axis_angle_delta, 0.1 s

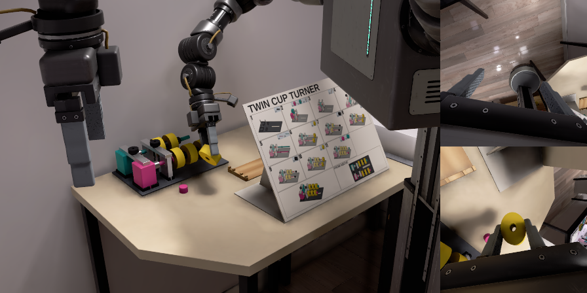R 372 -312 115, -7 57 -82, -31 77 56, 41. L 560 332 439, 0 0 -100, 0 -100 0, 110. Camera 466 846 668, -9 -90 -42, -99 12 -4

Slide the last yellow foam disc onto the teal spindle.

right position: 0.0 -6.7 1.7; rotation: -0.06 -1.00 -0.03 14.7; gripper: 3.7
left position: 0.0 0.0 0.0; rotation: 0.40 -0.30 0.87 0.1
